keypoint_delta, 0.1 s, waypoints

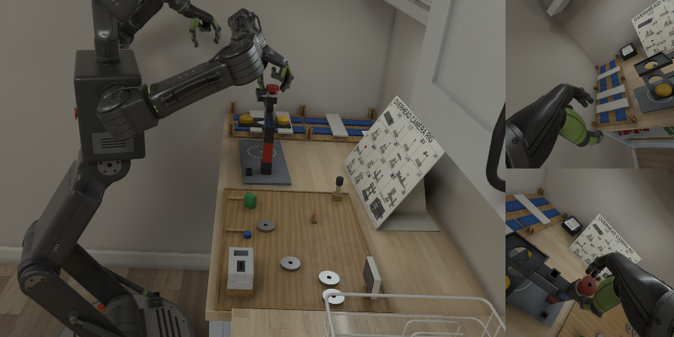R 88 475 1473, 2 100 -3, 99 -2 16, 48, tips 14 15 124, 24 78 125, 6 78 125, -10 42 58, -22 40 52. L -146 420 1790, 16 99 7, -92 17 -35, 60, tips 15 -10 124, 24 -84 126, 6 -85 126, -10 -40 66, -21 -39 59. Base. Camera 1667, 3 46 89, 100 -5 0

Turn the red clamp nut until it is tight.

R500500498501500481499501520t501498500i500501500m500501500r500499502l501499504 L500499498504500503496502500t500500500i500500500m500499500r500500499l500500499 B500500500
